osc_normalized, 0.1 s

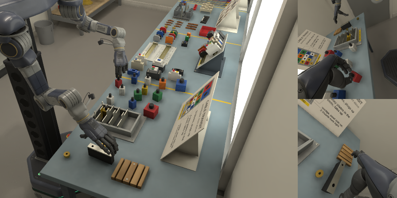R 480 -313 97, -1 -9 -100, 100 -10 0, 96, tips 15 -36 106, 21 130 107, 4 130 108, -12 131 105, -31 124 85. L 334 216 86, 0 0 -100, -50 87 0, 12, tips 15 -33 125, 24 -60 126, 6 -60 125, -10 -40 66, -21 -39 59. Base. Camera 877 -953 960, -22 74 -63, 95 32 5

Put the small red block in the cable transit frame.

[0.000, 0.000, 0.000, 0.000, 0.000, 0.000, -1.00, 0.000, 0.000, 0.000, 0.000, 0.000, 0.000, 0.000, 0.000, 0.000, 0.000, 0.000, 0.000, 0.000, 0.000, 0.000, 0.000, 0.000, -0.034, 0.000, 0.000, 0.000, 1.00, 0.000, -0.008, 0.000, 0.000, 0.009, 0.000, 0.000, 0.009, 0.000, 0.000, 0.000, 0.000, 0.000, 0.000, 0.000, 0.000, 0.000, 0.000]
